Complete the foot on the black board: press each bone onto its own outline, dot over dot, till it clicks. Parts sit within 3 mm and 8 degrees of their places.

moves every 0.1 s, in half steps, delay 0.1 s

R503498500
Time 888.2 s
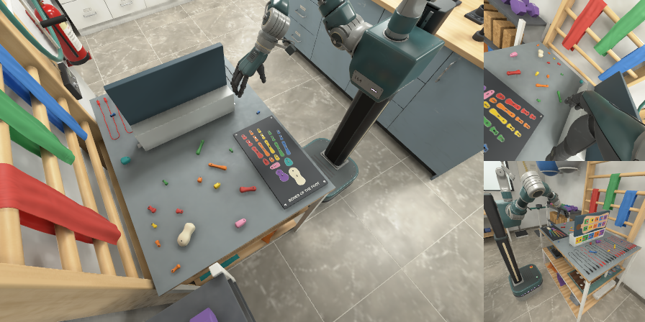C561 R508656417501600501419501442096t515488623i521606624m504606625r487607622l472604602e548584509

Rm500498500
Ri498500500m500481499r500489501l500498501
Ri496500500m500456485r500458494l502476507
Ri495500500m502445462r502437467l506446496
Rm502459456r503450448l507439468
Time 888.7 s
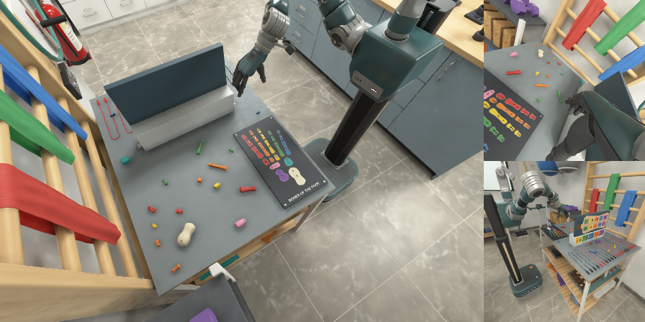C561 R508656417501600501419501442086t515488623i518605624m504572617r487577620l473589608e548584509

Ri498500500m502483469r502477457l505462455
Rl501489465
Rm500499494l500500486
Ri500499500m500500496r500501495l500501494
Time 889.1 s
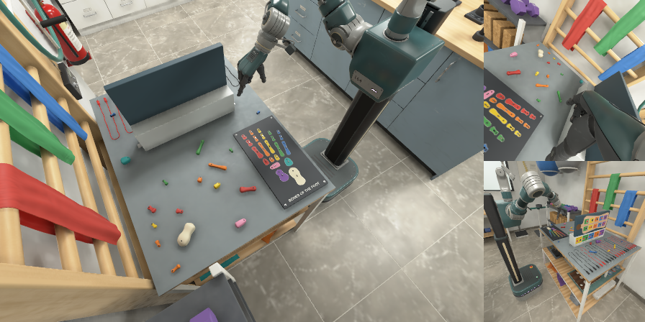C561 R508656417501600501419501442072t515488623i515605624m506544578r490539571l478538563e548584509

R504488504499500501500t500506501i500494501m500500497
R504472513496500501500t500511501i500489501
R503470525490496499500t500512501i500486501e519534551
R500482537483490497500t500513500i500486500e524558569
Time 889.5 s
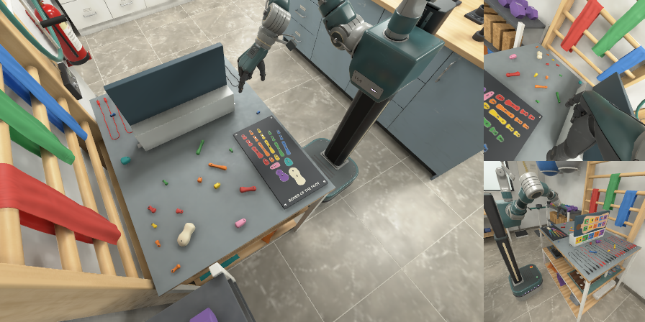C561 R508652419500600498419499441059t515496624i516596625m506544575r490540566l478539560e549586512

R498492544479484496500t500513500i500487500e521594584
R498498544476482496500t500513500i500487500e514630582
R491518514469492488500t500513500i500487500e494634554
R483544477459508481500t500511500i500488500e479620521
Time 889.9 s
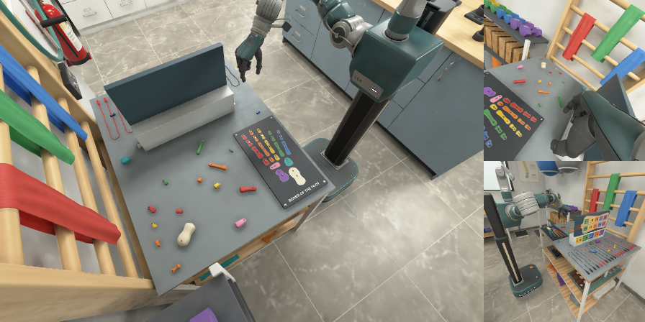C561 R507651427505598481426491434035t515512624i516579625m506544575r490540566l478539560e553605528

R480554460468518481500t500509500i500495500e467620501
R485546462480522489500t500508500i500496500e459654481
R486538463492522494500t500506499i500491498m500500499r500500499l501500499e461644469
R486534460494522497500t500499500i499500500m500500499e466604460
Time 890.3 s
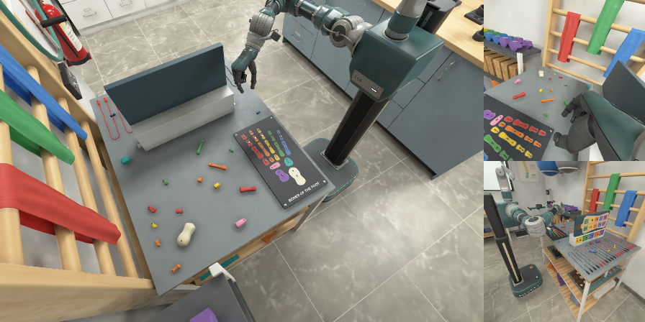C561 R503663418512591460415488448017t515524624i516568625m506544574r490540566l479539560e544641527

R488532459494522497500t500502500i500498500e475576463
R479550450493528496500t501519495i502484495m500500498r500500498l500500498e473592442
R465572430493538496500t500501500i500501500m500500501r500500501l500500501e467612409
R454582411496542496500i499505501r500500501l500500501
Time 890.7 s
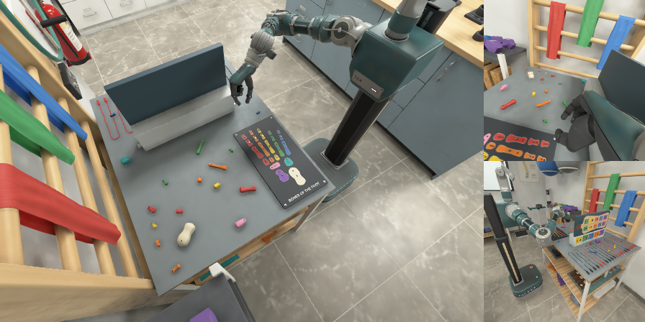C561 R499671409507589454407489464002t516533622i516559623m506544573r490540565l479539558e540656518

R450578404499542496500
R447572403501538496500t500496501
R443568405503534497500
R438564403503530497500
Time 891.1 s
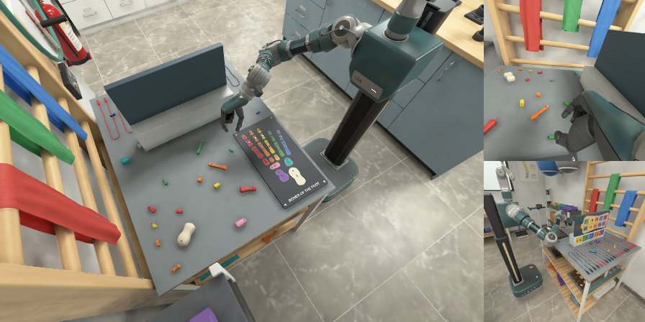C561 R485689385496588453400492495016t515525624i515568625m506544575r490540566l479539560e532680484

R436562401504528496500
R434558402504526496500e491504371
R431554402503524494500e494488371
R434546408503520494500e499478374
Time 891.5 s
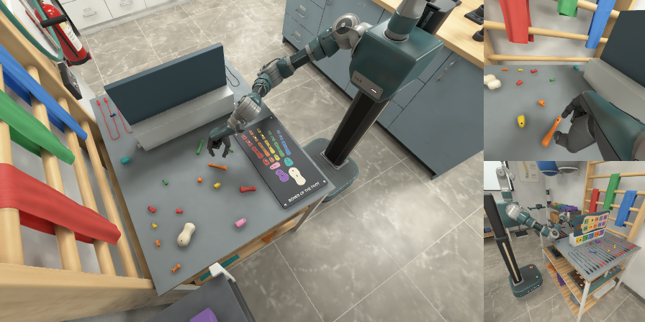C561 R473700366491590457401496511016t515525624i515568625m506544575r490540566l479539560e531683462

R440542416503518494500e504468378
R451534433504514496500e505462397
R462526450503510497500e506460415
R476514473501506499500
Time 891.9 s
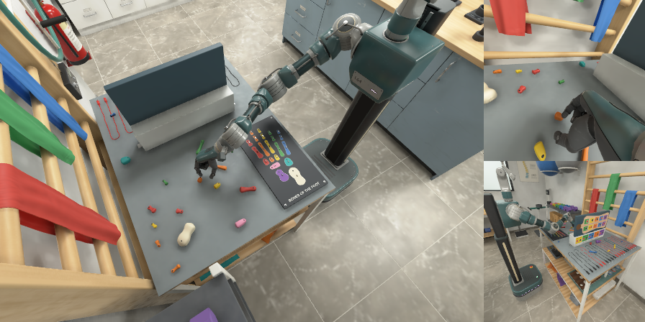C561 R461709348490591460403499522016t515525624i515568625m506544575r490540566l479539560e532677437

R490506493
hold
hold
hold
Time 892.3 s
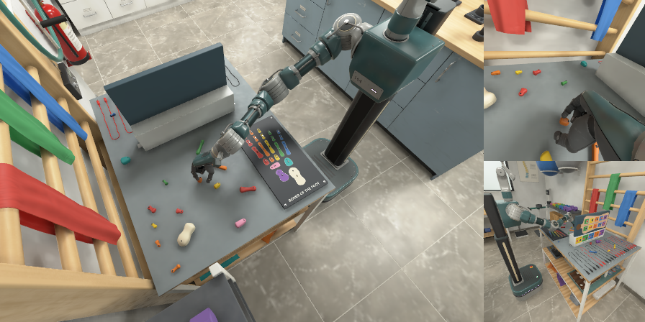C561 R459710346490591461403500524016t515525624i515568625m506544575r490540566l479539560e533673430

R503500500
hold
hold
R504498499
hold
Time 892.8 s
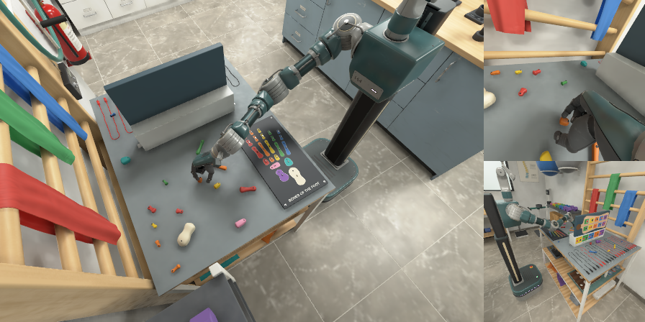C561 R459710346490591461403500524016t515525624i515568625m506544575r490540566l479539560e533673430

hold
hold
R484502504500498500500
R469504508500494500500
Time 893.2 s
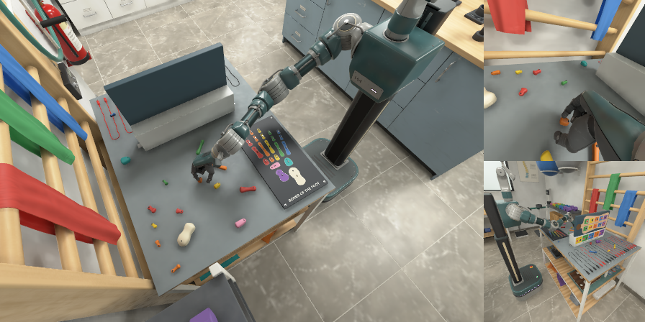C561 R459710346490591461403500524016t515525624i515568625m506544575r490540566l479539560e533673430

R477506506
R493508501
R501510499
R503512500
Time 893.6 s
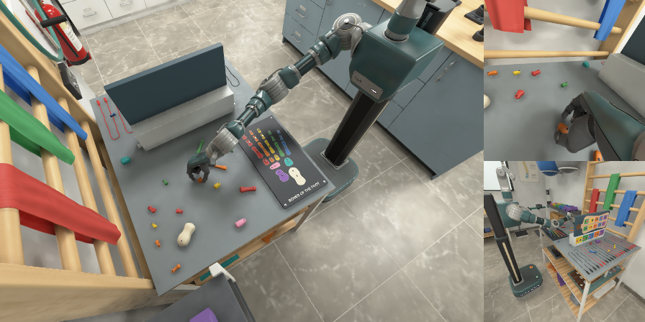C561 R454712347491591460402500521016t515525624i515568625m506544575r490540566l479539560e532671429

R504516501
R504518501
hold
hold
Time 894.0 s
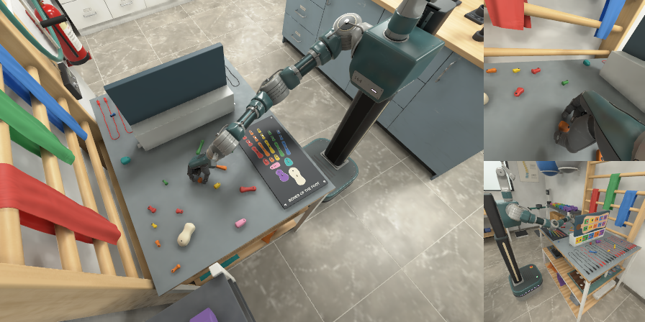C561 R454714347491591460402500521016t516525624i515568625m506544575r490540566l479539560e533672429

Rt499500500
R503510500
Rt499503500i500499500
R503502500t499505500i500497500
R504496499
R504494499t499505500i500496500
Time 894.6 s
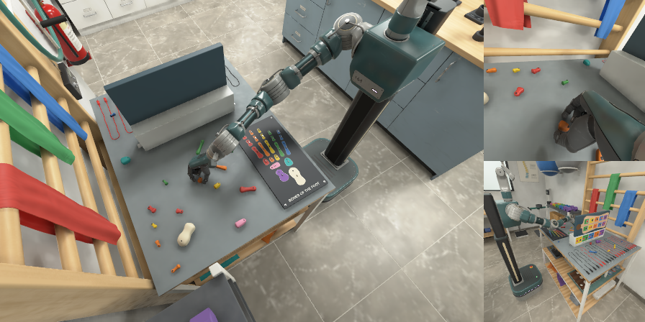C561 R454714347491591460402500521015t516526624i515567625m506544575r490540566l479539560e533671428

Rt499505500i500496500
Rt500504500i500496500
Rt500504500i500496500
Rt500504500i500496500
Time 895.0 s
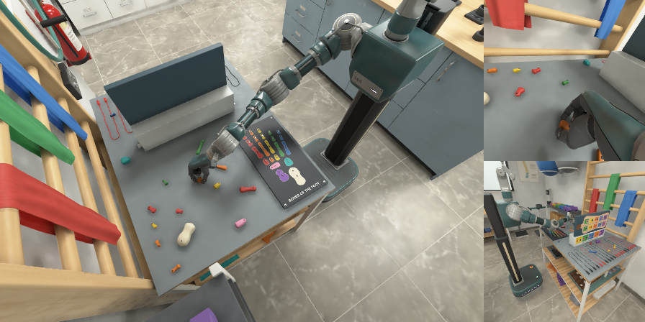C561 R454714346491591460402500521006t515532624i516563625m506544575r490540566l479539560e533672429

Rt500501500i500499500
Rt501505498i501496498m500500499r500500499l500500499
Rt501508497i501492497m500500497r500500497l501500497
hold
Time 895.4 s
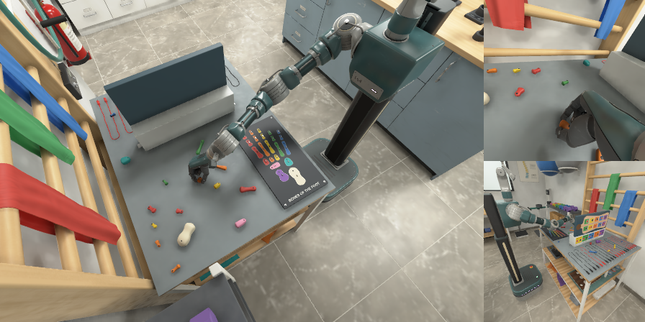C561 R454714346491591460402500521004t515534624i516561625m506544574r490540566l479539559e533672429

R503496503m500500497r500500497l501501497
Rm500500497r500500497l501500497
Rm500500497l500500498
Rm500500497r500500497l500500498
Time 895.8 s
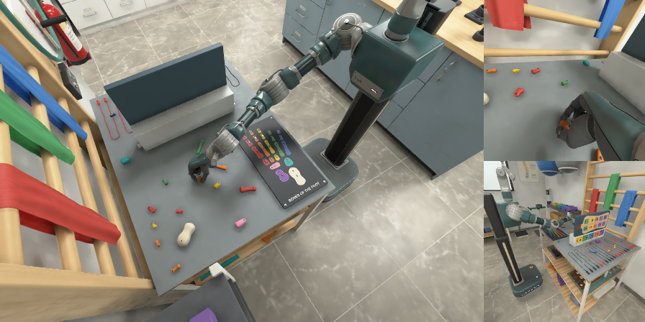C561 R454714347491591460402500522003t515534624i516560625m506544571r490540562l479540556e533672429

hold
R506486500500498500500m500500497r500501497l500501498
R508466500500494500500
R524450507500488500500m500500497r500501498l500501498
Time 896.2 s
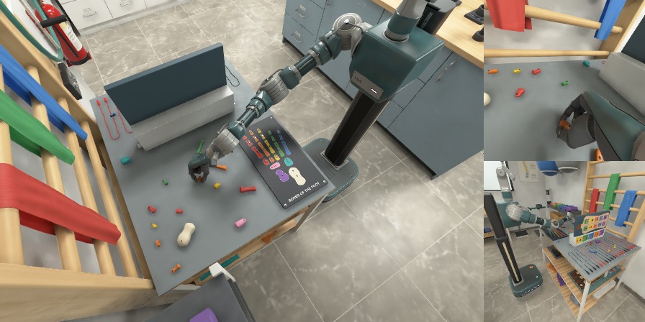C561 R455712347492591460402500520003t515534624i516560625m506544567r490540559l479540553e532672429

R552442516499478501500
R585450526497470500500m500500497r500501498e490534581
R609464533499466499500e497538590
R623480536500464500500e505538591
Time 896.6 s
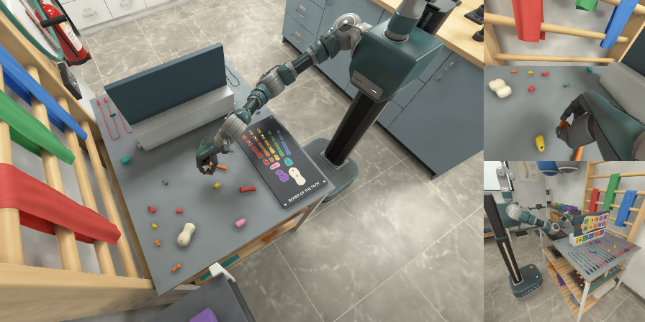C561 R468701351498591458400500503003t515534624i516560625m506544564r490541557l478541552e530676441

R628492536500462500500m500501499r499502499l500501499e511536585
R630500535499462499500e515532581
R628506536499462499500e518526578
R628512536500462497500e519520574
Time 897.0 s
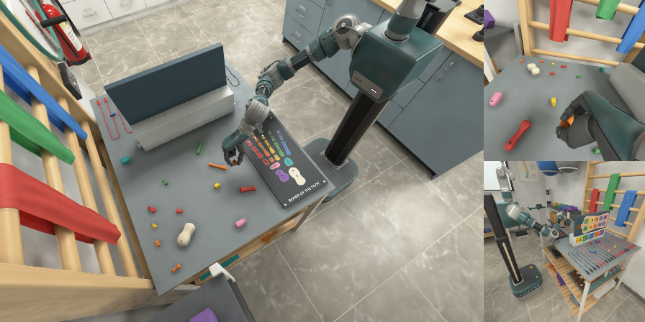C561 R495699359509591459403499477004t515534624i516560625m506545562r490543556l478542551e532684460

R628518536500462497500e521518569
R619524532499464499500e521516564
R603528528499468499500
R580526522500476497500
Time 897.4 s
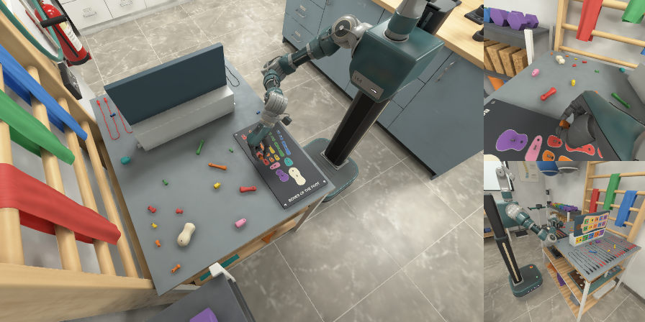C561 R523704368521590462413499450001t516536623i516558624m506545562r490543555l478542551e538689478

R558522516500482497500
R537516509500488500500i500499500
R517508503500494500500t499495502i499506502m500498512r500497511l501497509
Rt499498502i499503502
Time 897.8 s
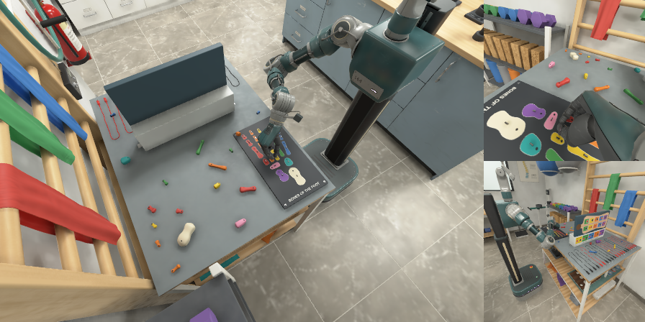C561 R532708371525590464418500442000t516540622i517555623m507545563r490543556l478542551e540690482

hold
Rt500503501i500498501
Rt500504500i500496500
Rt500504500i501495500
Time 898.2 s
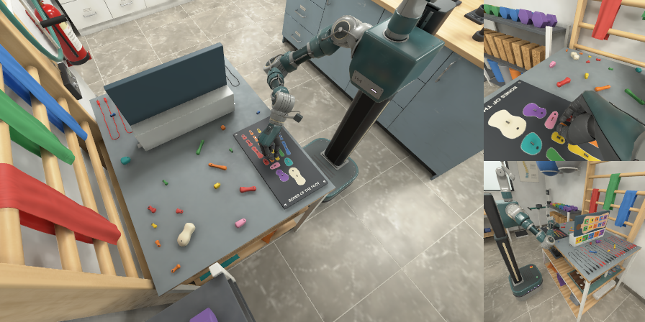C561 R532708371525590464419500442000t515539624i516557626m507543574r490540566l479539560e540690482

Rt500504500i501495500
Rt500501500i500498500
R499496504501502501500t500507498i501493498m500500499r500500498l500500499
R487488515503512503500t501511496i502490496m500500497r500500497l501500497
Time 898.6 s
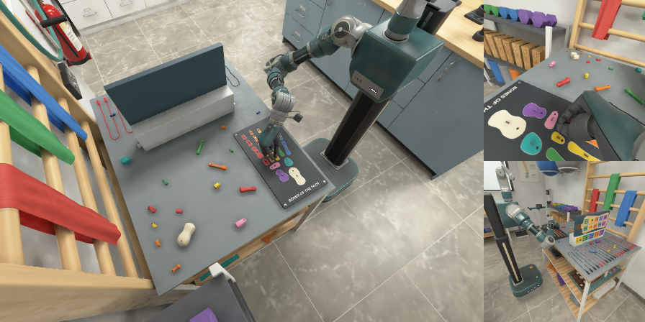C561 R532708371525590464418500442000t515541625i516554626m507543574r490540566l479539560e540690482

R483484520506516503500t500506498i501495498
R491490511m500500497r500500497l501501497
Rm500500497r500500497
Rt501504499i501496499m500500497r500501498l500501498
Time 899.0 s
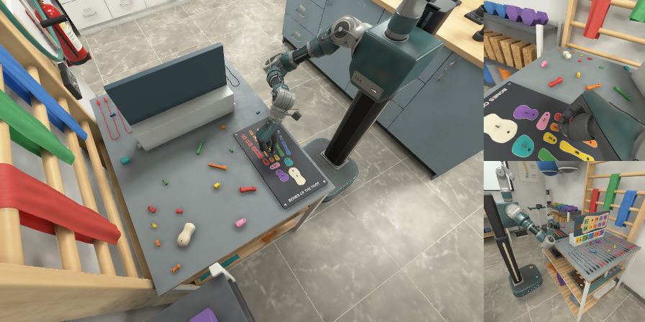C561 R529705374521591465414500448000t515542624i517553626m507543571r490540563l479540556e539689482

Rm500501498r500501498
R501498501500502500500r500501499
R491494511503508503500t500504498
R469482534508524506500
R446472556514540506500
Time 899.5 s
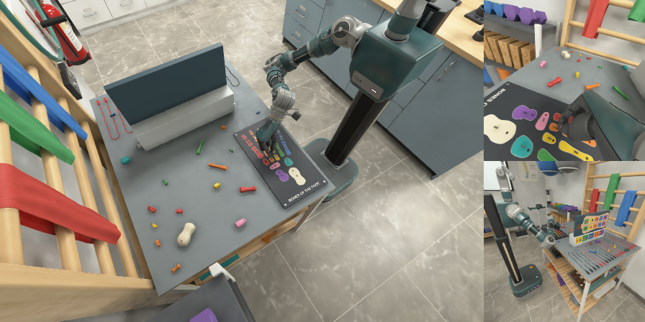C561 R528705375520592465413500451000t515542624i517554626m507544568r490541561l479540555e539689483

R429474573520550506500
R417482582523556506500t500504499
R413490586524560504500
R412498587524560502500e482476498
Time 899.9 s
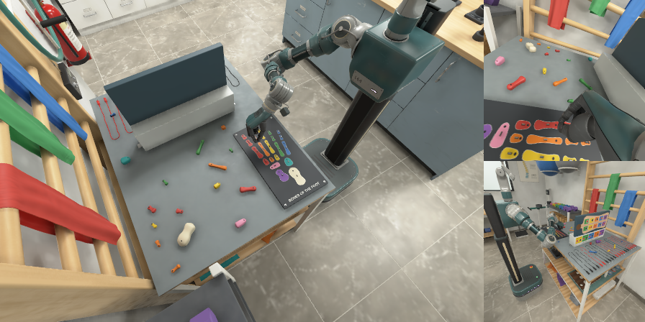C561 R512700389505596473401500483000t515542624i517553626m507544568r490541561l479540555e536685484

R413508586525560497500t500504499e482478496
R415514581524558496500e485482490
R427520569520550494500e489488489
R442522558517542494500
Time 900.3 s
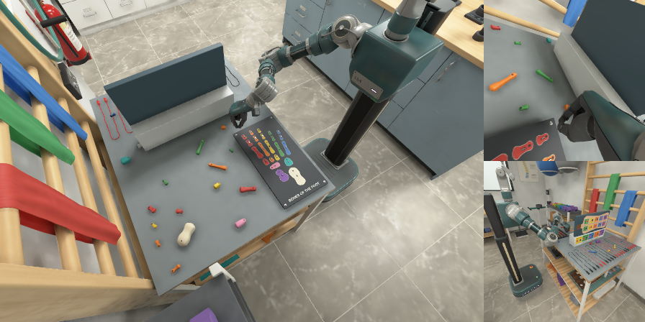C561 R492702408498599490404501527000t515542624i517553626m507544568r490541561l479540555e533681483

R457520542513532496500
R473514527509520497500t500503498
R487506513506510500500
Ri500497499
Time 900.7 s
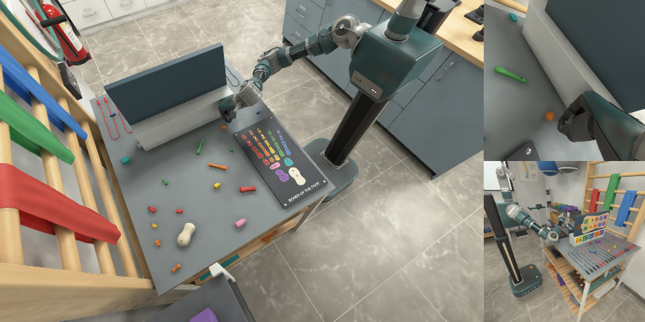C561 R481706418500600500414500550000t515542624i517553626m507544568r490541561l479540555e531680481

hold
hold
hold
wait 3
R493504493500486500500
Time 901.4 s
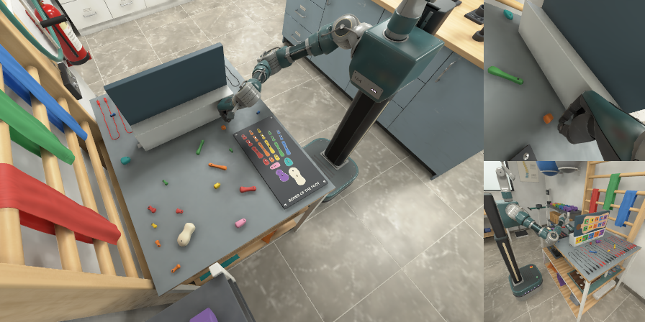C561 R481706418500600500414500551000t515542623i517553626m507544568r490541561l479540555e531680481

R483508486500472500500
R482508484500468500500
R482506484499468501500
R482506484499466501500
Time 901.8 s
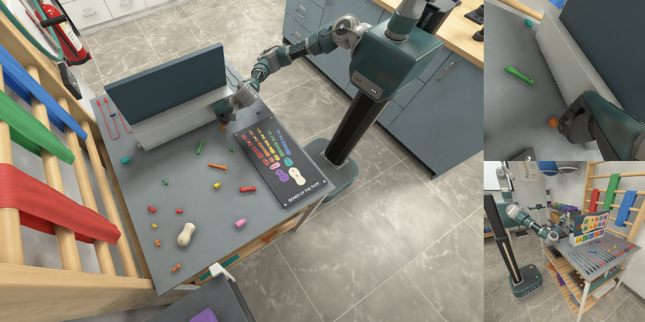C561 R478708416500600501406500533000t515542623i517553626m507544568r490541561l479540555e531679482

R483508486497468500500
R490510493499482501500
R497510497500494500500
R503510497
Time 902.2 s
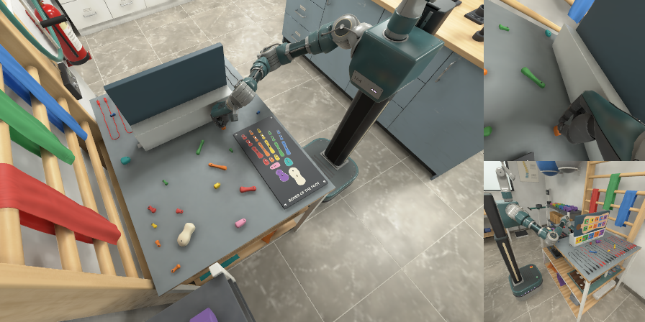C561 R474710413500600500401500516000t515542623i517553626m507544568r490541561l479540555e531678485

R504510499t501505498i501495498
R506510503t501508497i501493497m500500498r500501498l500500499
R506508506t500504499i500496499m500500497r500501497l500501498
R508508506t500507498i501494498m500500498r500501498
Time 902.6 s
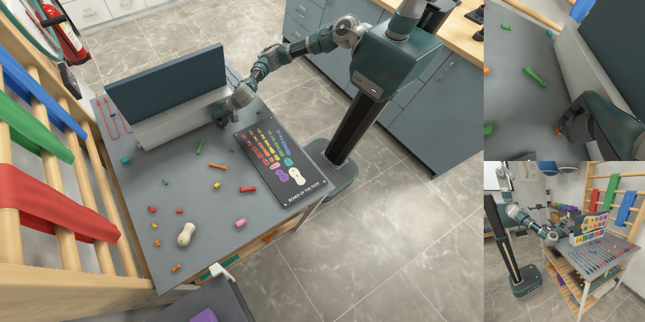C561 R475711413500600499401500515000t516542623i517553625m507544567r490542560l478540554e532679485

R510508507m500500498r500501498
R511508506m500501498l500500499
R511508506r500501498
R511508506t500504498m500500498l500501499
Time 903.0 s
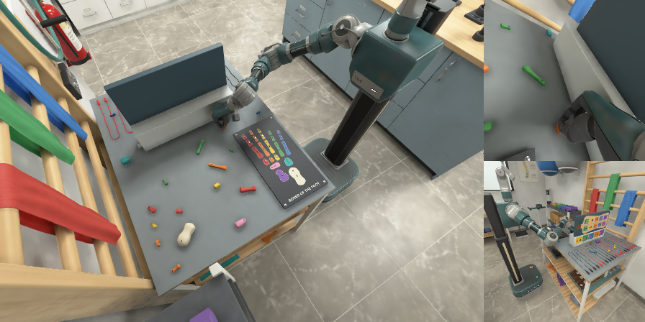C561 R476711414500600499401500515000t515545623i517554626m507545564r490543557l478541552e532679486

R511508506m500500499l500501499
R511508506t500503498i501493497
R510508507
R510508507
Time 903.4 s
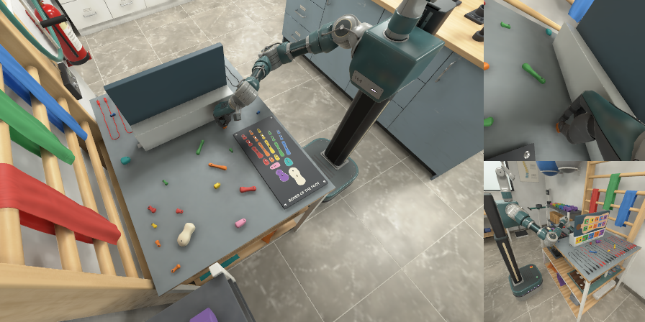C561 R477711415500600499401500515000t515545622i517554626m507545563r490543556l478542551e533679488

R511504506t499499500i500497499
R510494504t500499500m500499502r500499501l501499501e497492508
R511480506t500502499i501494498r500499502
R518472521t501505499i501493498l501499501
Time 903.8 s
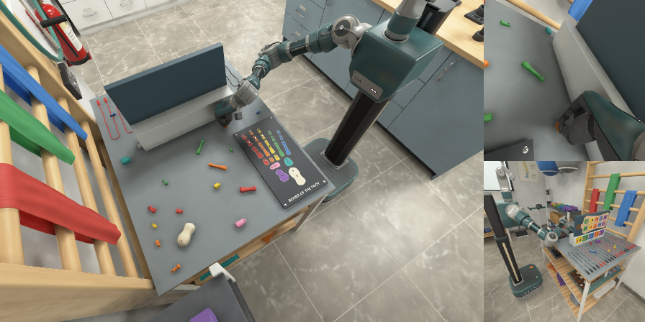C561 R478711416500600500401500516000t515542622i517554625m507544564r490543557l478541552e533678489

R527474536t500496502i500499501m500499510r500498509l501498508
R520486528t500496502i499499501
R510494510t500499501l500499506
hold
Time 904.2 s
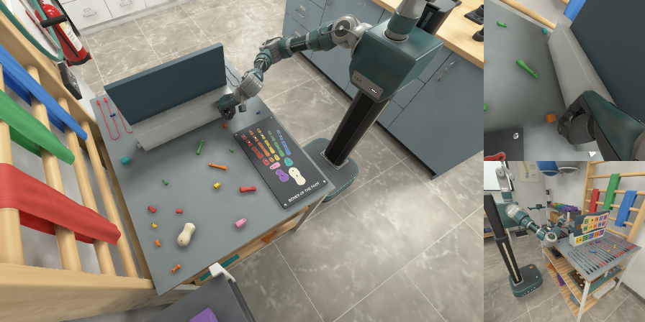C561 R482706421500600500401500515000t515539624i517553626m507543573r490540565l479539559e533676495

Rt500503500i500499499
Rt500499500i500498499
Rt501503499i501493498m500500499r500500499l500500499
R501488501499506501500t501507497i501489496m500500497r500500497l501500497
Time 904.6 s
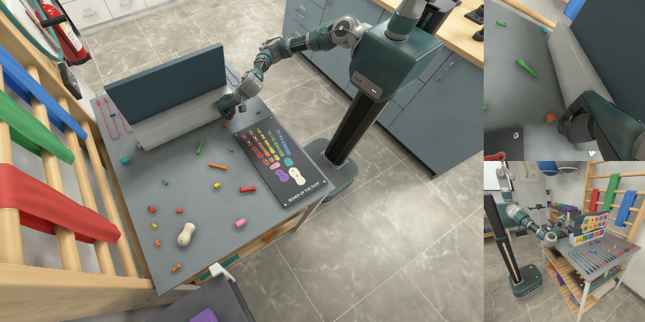C561 R482707421500600500401500516000t515540624i517552626m507543574r490540566l479539560e533676495

R501470501499514501500i501490497
R501448499500524500500t501503499i501496499m500500497r500500497l501500497
R504428496499536499500t501502499i501497499m500500497r500500497l500500498
R506436489499542499500m500500497l500501498e462462456
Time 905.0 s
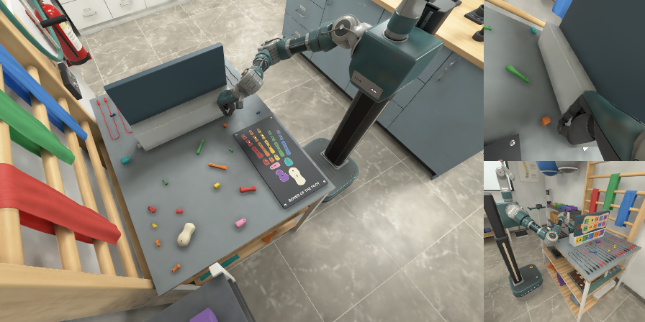C561 R482699422500600500404500529000t515539624i517550625m507543571r490540563l479539556e532675492

R509472483501542499500t501504499r500501498e451416476
R507502484501544499500m500501499e453400487
R504534493500544500500e472438483
R503560497500542500500e489486477
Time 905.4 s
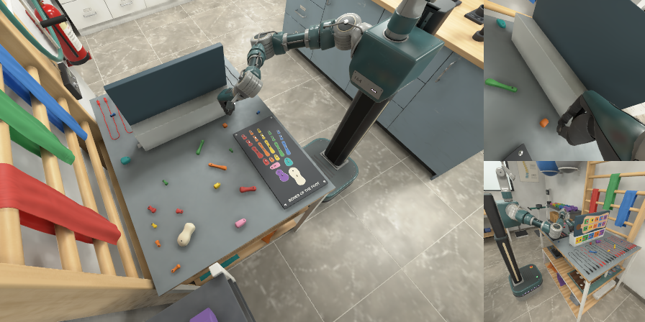C561 R483694419500600499419500558000t515538624i518549625m507544568r490541560l479540555e523661484

R503562497500532500500i500499500e497510477
R503544497500522500500r500500501e500512483
R504524499500512500500m500500501l500500501
hold
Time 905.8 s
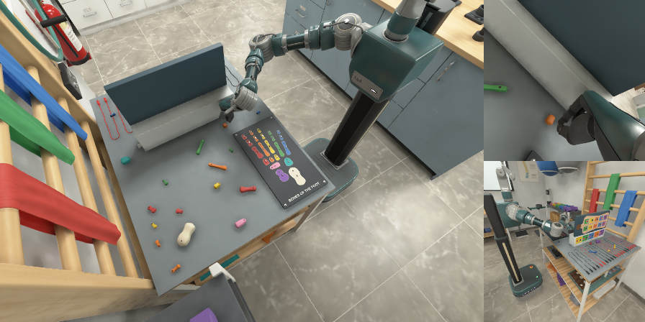C561 R483706418500600500433500575000t515539624i517551625m507544568r490541561l479540555e521660480

Rt500504499m500499500r499500500
Rm500500499
R501500499l500500499
R489510489r500500499
R475520477
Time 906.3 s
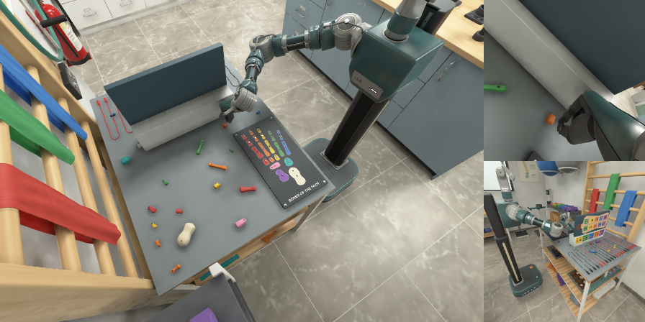C561 R482707418500600500434500575000t514540624i517551626m507544568r490541561l478540555e521661479

R479520481
R492514491
R501510501
R504508501
